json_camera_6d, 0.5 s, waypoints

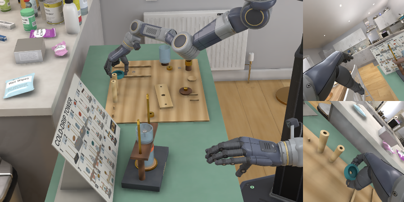R -156 -128 1944, 3 84 54, -99 11 -12, 51, tips 15 13 124, 24 79 126, 6 79 125, -10 42 56, -22 42 51. L 190 160 1076, -69 53 49, 72 52 45, 96, tips 15 12 123, 21 -106 124, 4 -106 125, -13 -107 122, -28 -104 102. Base. Camera 1013, -3 -84 -54
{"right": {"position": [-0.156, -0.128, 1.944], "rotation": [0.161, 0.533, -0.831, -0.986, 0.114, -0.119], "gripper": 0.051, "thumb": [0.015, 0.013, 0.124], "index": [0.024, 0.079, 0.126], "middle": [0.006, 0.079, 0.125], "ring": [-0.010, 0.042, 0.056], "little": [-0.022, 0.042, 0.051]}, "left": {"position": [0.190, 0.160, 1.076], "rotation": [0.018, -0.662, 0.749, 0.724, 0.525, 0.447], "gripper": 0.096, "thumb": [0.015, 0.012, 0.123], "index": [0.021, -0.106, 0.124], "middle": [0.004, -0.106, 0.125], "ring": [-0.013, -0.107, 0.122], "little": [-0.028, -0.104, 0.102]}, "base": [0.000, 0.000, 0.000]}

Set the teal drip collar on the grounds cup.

{"right": {"position": [-0.156, -0.139, 1.937], "rotation": [0.162, 0.531, -0.832, -0.986, 0.116, -0.119], "gripper": 0.036, "thumb": [0.016, 0.024, 0.123], "index": [0.023, 0.072, 0.125], "middle": [0.006, 0.073, 0.124], "ring": [-0.010, 0.043, 0.056], "little": [-0.021, 0.041, 0.051]}, "left": {"position": [0.190, 0.159, 1.076], "rotation": [0.018, -0.662, 0.749, 0.724, 0.525, 0.447], "gripper": 0.096, "thumb": [0.015, 0.012, 0.123], "index": [0.021, -0.106, 0.124], "middle": [0.004, -0.106, 0.125], "ring": [-0.013, -0.107, 0.122], "little": [-0.028, -0.104, 0.102]}, "base": [0.000, 0.000, 0.000]}
